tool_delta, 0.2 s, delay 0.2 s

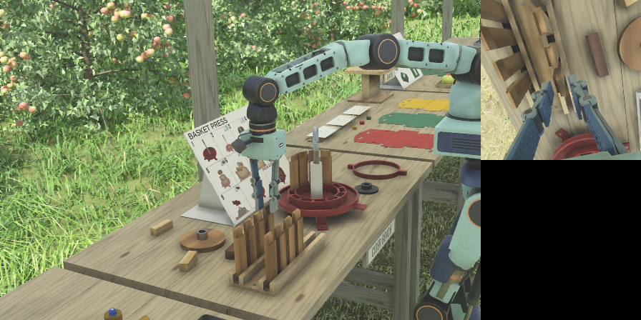R 30 559 1372, 0 100 0, -86 0 51, 27. Base. Camera 1509, -2 31 95, 100 6 0

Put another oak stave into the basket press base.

R500500507500500500500 B500500500
